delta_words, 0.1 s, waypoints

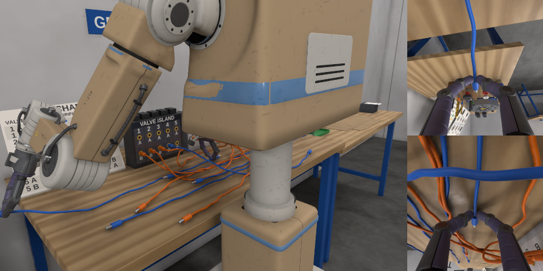R 24 395 1103, 27 93 26, -70 0 72, 3, tips 0 -10 147, 0 9 147. L -477 332 594, -36 89 -29, 62 -1 -79, 2, tips 0 10 147, 0 -9 147. Base. Camera 416, -1 27 96, 100 3 0

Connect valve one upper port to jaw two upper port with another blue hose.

R up 25 ccw 7 close 3t500509497i500490496 L right 30 away 40 cw 8 close 2t500493496i500511495 B500501500
